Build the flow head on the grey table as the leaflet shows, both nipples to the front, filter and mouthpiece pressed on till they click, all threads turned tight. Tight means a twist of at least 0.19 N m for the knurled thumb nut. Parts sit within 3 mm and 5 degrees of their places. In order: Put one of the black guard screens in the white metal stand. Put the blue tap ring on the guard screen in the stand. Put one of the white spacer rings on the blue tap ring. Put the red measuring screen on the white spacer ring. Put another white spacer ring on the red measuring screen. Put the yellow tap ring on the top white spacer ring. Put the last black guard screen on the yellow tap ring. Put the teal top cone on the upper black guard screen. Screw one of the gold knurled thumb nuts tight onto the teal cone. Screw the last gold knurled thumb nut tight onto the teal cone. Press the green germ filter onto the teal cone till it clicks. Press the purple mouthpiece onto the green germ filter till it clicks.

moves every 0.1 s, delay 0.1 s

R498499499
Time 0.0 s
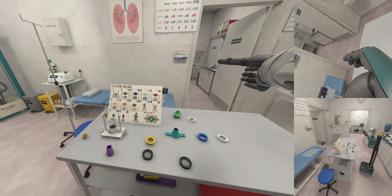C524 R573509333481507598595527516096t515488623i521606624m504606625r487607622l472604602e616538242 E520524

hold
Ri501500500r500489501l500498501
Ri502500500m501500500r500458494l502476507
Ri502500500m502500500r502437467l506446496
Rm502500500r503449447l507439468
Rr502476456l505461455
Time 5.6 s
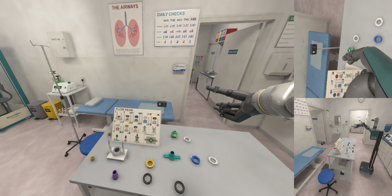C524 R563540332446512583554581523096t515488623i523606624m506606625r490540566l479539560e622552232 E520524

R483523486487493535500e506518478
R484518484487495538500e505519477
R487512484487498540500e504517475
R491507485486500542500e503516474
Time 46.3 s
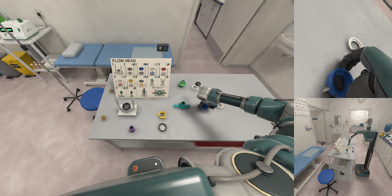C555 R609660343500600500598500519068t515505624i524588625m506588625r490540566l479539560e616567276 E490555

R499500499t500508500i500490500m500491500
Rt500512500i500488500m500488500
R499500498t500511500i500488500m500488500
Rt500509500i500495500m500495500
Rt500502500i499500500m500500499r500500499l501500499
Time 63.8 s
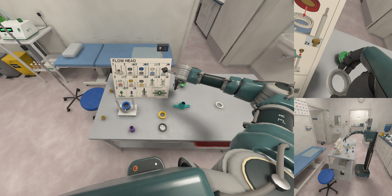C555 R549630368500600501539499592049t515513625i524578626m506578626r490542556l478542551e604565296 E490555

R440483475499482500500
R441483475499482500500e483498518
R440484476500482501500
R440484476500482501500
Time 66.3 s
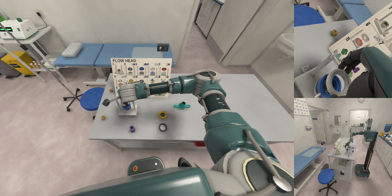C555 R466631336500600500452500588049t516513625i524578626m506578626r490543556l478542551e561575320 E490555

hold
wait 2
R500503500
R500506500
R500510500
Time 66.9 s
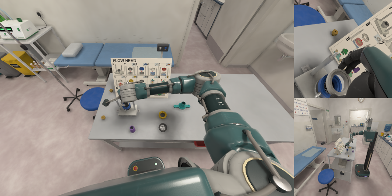C555 R466632336500600500452500588049t516513625i524578626m506578626r490543556l478542551e561576320 E490555

R499511499e500503499
R499512499e500503499
R499510499
R499508499t499512498i499497499
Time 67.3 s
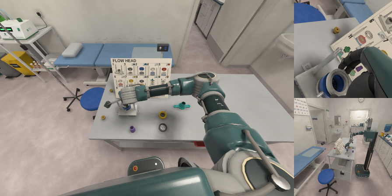C555 R466637336500600500452500588049t516513625i524578626m506578626r490543556l478542551e561578319 E490555

R499506499
R500505499
R500504499
R500503499
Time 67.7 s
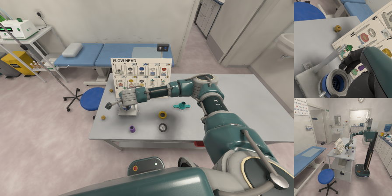C555 R466639336500600500452500588049t516513624i523578625m506578626r490543556l478542551e561579319 E490555

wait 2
R499500499t499509499i500498500m500494498
Rt500503500i500499500m500498500
Rt500499500i500501500m500501500
Rt500499500i500501500m500501500
Rt500498500i500502500m500502500
Rt500498500i500503500m500502500
Rt500495500i500505500m500506500r500499501l500499501
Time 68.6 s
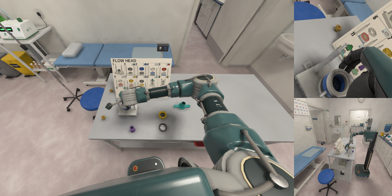C555 R466640336500600500452500588055t515511624i523581625m506580626r490543556l478542551e561579319 E490555

Rt500497500r500500503
Rr500498506l500499504
R499497498i500502500r500499503l500499504
R499485498t500494500i500507500m500507499r500497504l501499506
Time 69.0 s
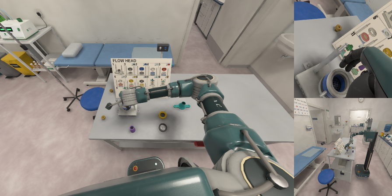C555 R466639336500600500452500588062t515508624i524585625m506585626r490541561l478540554e561579319 E490555

R500471499t500489500i500512500m500512499r500498504
R500459499t500488500i500512500m500512499l500500503e502476506
R499452499m500507500l500500502
R498448499r500501501
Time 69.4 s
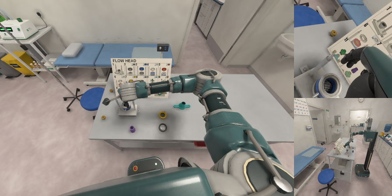C555 R466625336499600500452499588087t515495624i524598625m506598625r490539565l478539559e562572321 E490555

R499450498r500501501
R499457499e499476504
R499466499r500500501e499480503
R499480499e501487502
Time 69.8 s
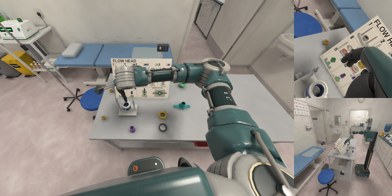C555 R466607336500600500452499588089t515495624i524599625m506599625r490540566l478539559e561562323 E490555

hold
hold
hold
B500501500
B501504501
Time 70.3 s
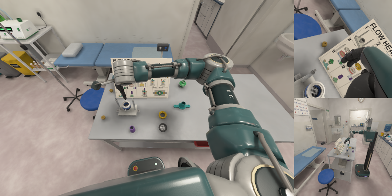C555 R466605336500600500452500588089t515495624i524599625m506599625r490540566l478539559e561560323 E490555

B502511501
B504520502
B506529502
B507536503
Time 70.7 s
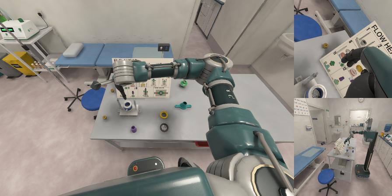C555 R465605336499600500452500588089t515495624i524599625m506599625r490540566l478539559e558560323 E490555

B509543503
B510550503
B511556503
B512560504
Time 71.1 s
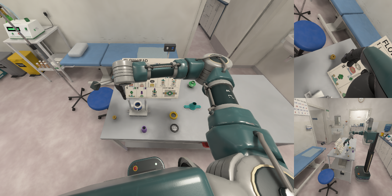C555 R466605336499600500452500588089t515495624i524599625m506599625r490540566l478539559e557560323 E490555

B513564505
B514567505
B514570505
B514571505
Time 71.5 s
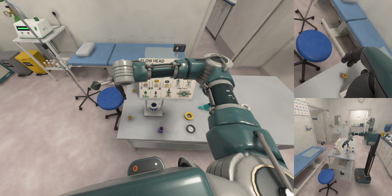C555 R466605336500600500452500588089t515495624i524599625m506599625r490540566l478539559e557560323 E490555

B514571505
B514570505
B513568505
B513565505
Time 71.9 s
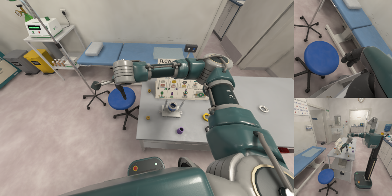C555 R466605336500600500452500588089t515495624i524599625m506599625r490540566l478539559e558560323 E490555

B512561505
B511557504
B510551503
B509545503
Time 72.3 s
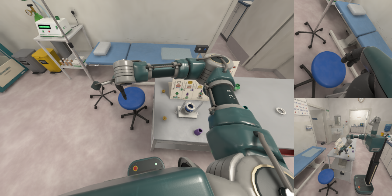C555 R467605336500600500452500588089t515495624i524599625m506599625r490540566l478539559e560560323 E490555

B508538503
B506530502
B505522501
B503514501
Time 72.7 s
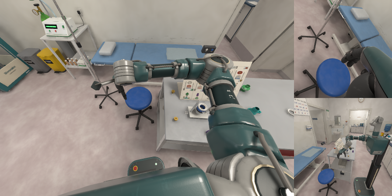C555 R467605336500600500452500588089t515495624i524599625m506599625r490540566l478539559e562560323 E490555

hold
B505503506
B513506515
B524512526
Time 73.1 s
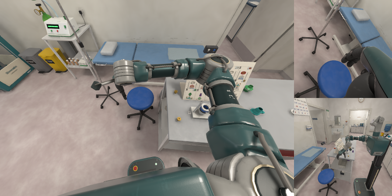C555 R466604336499600500452499588089t515495624i524599625m506599625r490540566l478539559e560560325 E490555

B533517536
B541522545
B545525551
B548526553
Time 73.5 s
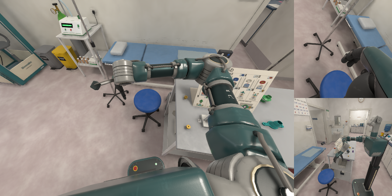C555 R466605337499600500452500588089t515495624i524599625m506599625r490540566l478539559e557560327 E490555

B547525553
B546524551
B541522547
B536519540
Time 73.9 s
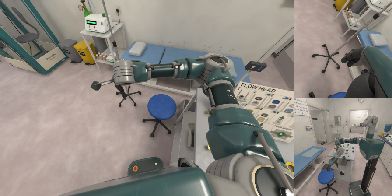C555 R466605336500600500452500588089t515495624i524599625m506599625r490540566l478539559e558560325 E490555

B528515532
B519510521
B509504510
B506497508
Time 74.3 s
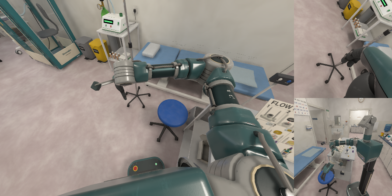C555 R467605335500600500452500588089t515495624i524599625m506599625r490540566l478539559e562560322 E490555

B514487516
B527478530
B538471541
B543468547
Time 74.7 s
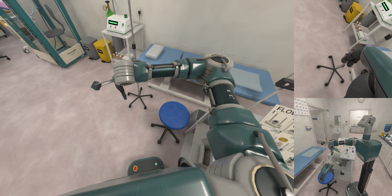C555 R467604337500600501452499588089t515495624i524599625m506599625r490540566l478539559e562561329 E490555

B542468546
B536473540
B525481528
B512491514
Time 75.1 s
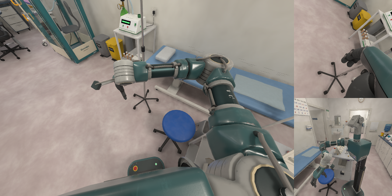C555 R466605336499600500452500588089t515495624i524599625m506599625r490540566l478539559e560560323 E490555

hold
hold
hold
hold
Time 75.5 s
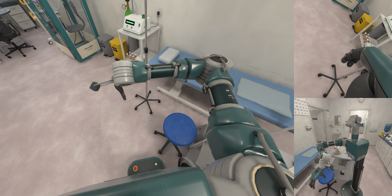C555 R466604335500600500452499588089t515495624i524599625m506599625r490540566l478539559e561560323 E490555

hold
hold
hold
hold
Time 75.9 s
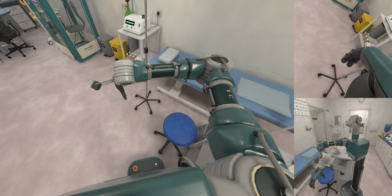C555 R466605336500600500452500588089t515495624i524599625m506599625r490540566l478539559e561560323 E490555

E496499
R500500499 E479496
E450491
E416484
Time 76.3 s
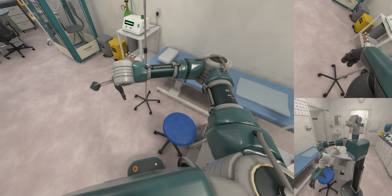C555 R463605335500600500449500586089t515495624i524599625m506599625r490540566l478539559e558560325 E488555

E384478
E360474
E345471
E343471
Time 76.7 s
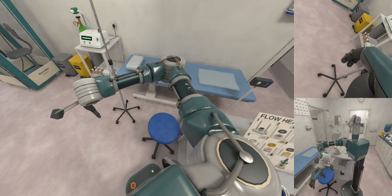C550 R420607305500600500415500553089t515495624i524599625m506599625r490540566l478539559e510562340 E461550

E352472
E372476
E401481
E437488
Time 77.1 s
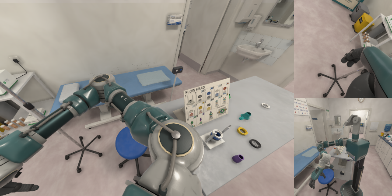C543 R393609244500600500400500495089t515495624i524599625m506599625r490540566l478539559e446564324 E426543

hold
hold
hold
hold
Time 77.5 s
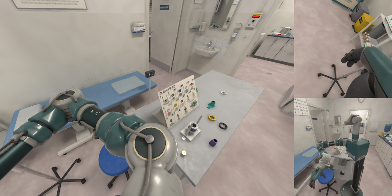C541 R392609226500600500402500480089t515495624i524599625m506599625r490540566l478539559e432565314 E417541

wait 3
R500499498
R497496497499500502500e500504498
R493492495498501504500e500509498
R490488494498501506500e500515497
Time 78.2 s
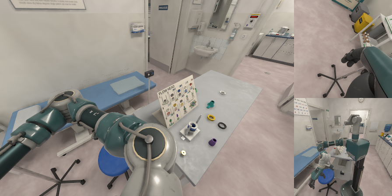C541 R391608226498600499402498480089t515495624i524599625m506599625r490540566l478539559e432566313 E417541

R486484494497502507500e500519495
R481479496496503509500e501524493
R477476501495506510500e503529493
R474475507495509510500e504533491
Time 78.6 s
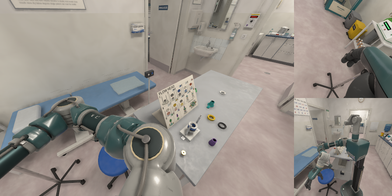C541 R383601224487599494402487483089t515495624i524599625m506599625r490540566l478539559e432576310 E417541

R472475516494512510500e506536490
R471478526494515509500e509539489
R471483537495518508500e512541489
R473490549495521505500e514541487
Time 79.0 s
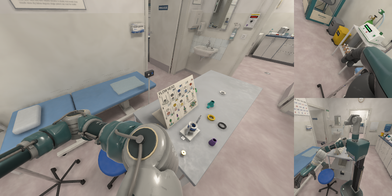C541 R371591232474596489404474503089t515495624i524599625m506599625r490540566l478539559e435591306 E417541

R478500559496524502500e517541487
R485511568496526499500e520540487
R493521573497527496500e522538487
R501530575498528492500e524536487
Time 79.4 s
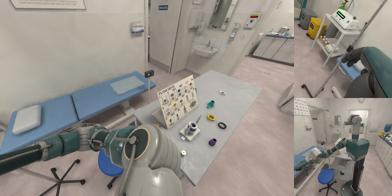C541 R362593258470595493411474536089t515495624i524599625m506599625r490540566l478539559e443607301 E417541

R510537573499527490500e524532487
R518541569499525488500e524529488
R524542562499523488500e523526489
R527539553500520488500e521521491
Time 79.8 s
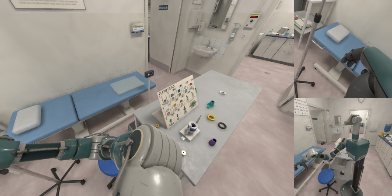C541 R368608288483599498427488567089t515495624i524599625m506599625r490540566l478539559e453620295 E417541

R528535542500517489500e518517492
R525528532500514490500e515512494
R520521522500510493500e510508496
R512512512501506495500e506504498
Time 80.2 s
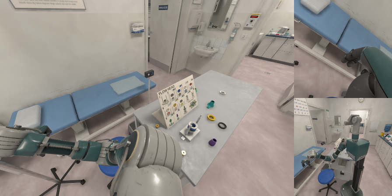C541 R379622305498600499443499582089t515495624i524599625m506599625r490540566l478539559e459626293 E417541

R506505504e502502499
R502500500
hold
hold
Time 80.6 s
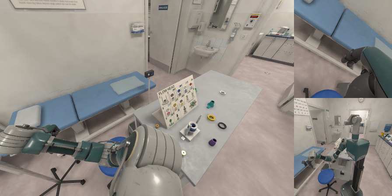C541 R381624307501600500446500584089t515495624i524599625m506599625r490540566l478539559e460626292 E417541

hold
R500497502500501501500
R500491513501504502500
R500482529503508504500e494494506
R502472546505513507500e491491508
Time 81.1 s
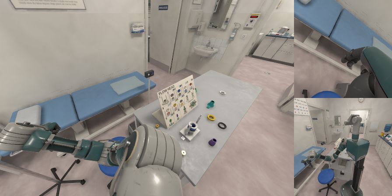C541 R380621313498600502451497587089t515495624i524599625m506599625r490540566l478539559e459625294 E417541

R506462562507518509500e489488511
R514454576509523510500e487484515
R525447586509528511500e485480517
R539443592509531511500e484477519
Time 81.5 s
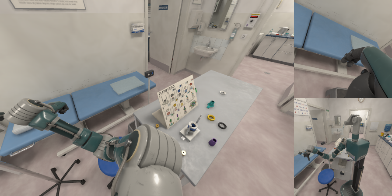C541 R385603344487598515481483597089t515495624i524599625m506599625r490540566l478539559e454619299 E417541

R555443595508534510500e484475521
R571447593507537509500e485473522
R586453586505539508500e487471522
R598462575502539507500e489470522
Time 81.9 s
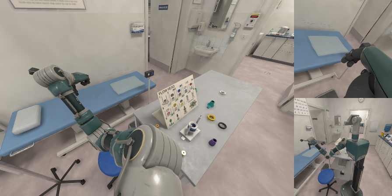C541 R412582382485594530532476591089t515495624i524599625m506599625r490540566l478539559e448607308 E417541

R605475561499538505500e491470521
R607488546496536504500e493470521
R603500532493534502500e495470520
R595509519490530501500e497471519
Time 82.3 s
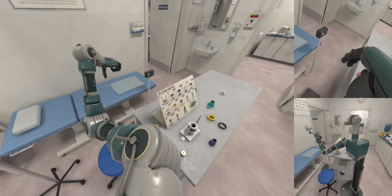C542 R455576403494595529574484565089t515495624i524599625m506599625r490540566l478539559e444595316 E417541

R584517509488526501500e499473518
R572521500487522500500e500476515
R559523495487518500500e501479513
R546522492488514500500e502483511
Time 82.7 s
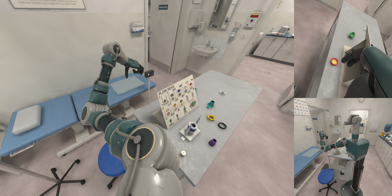C542 R485584404500599512591495540089t515495624i524599625m506599625r490540566l478539559e443585321 E417541

R534519491490510500500e502486510
R524514492492507500500e502490507
R514508494495504500500e502494505
R507503496
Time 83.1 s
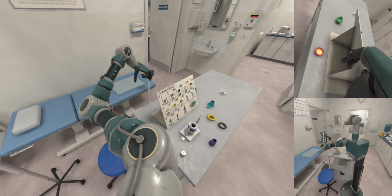C542 R495591401499600501595500530089t515495624i524599625m506599625r490540566l478539559e443580324 E417541

hold
hold
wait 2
R501501499
R501505499e502505502
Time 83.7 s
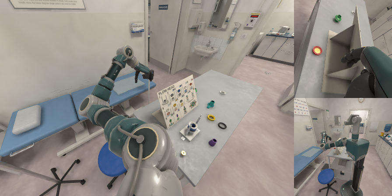C542 R495591401500600500595500530089t515495624i524599625m506599625r490540566l478539559e443581324 E417541

R501511499e502511502
R501516498e502516502
R501520498e501519501
R501523498e501521501
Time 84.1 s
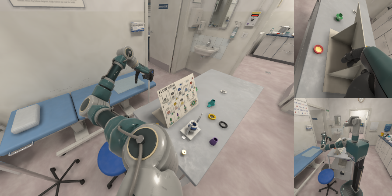C542 R495592401500600500595500530089t515495624i524599625m506599625r490540566l478539559e443581324 E417541

R501522499500501500500e502522502
R501521499e502522502
R501520498e502521502
R501519498e501520502
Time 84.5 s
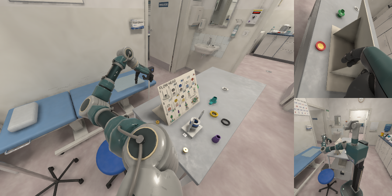C542 R495593401500600500596500529089t515495624i524599625m506599625r490540566l478539559e443581324 E417541

R501519498e501520502
R501521499e501521502
R501522499e502522502
R501521499e502521502
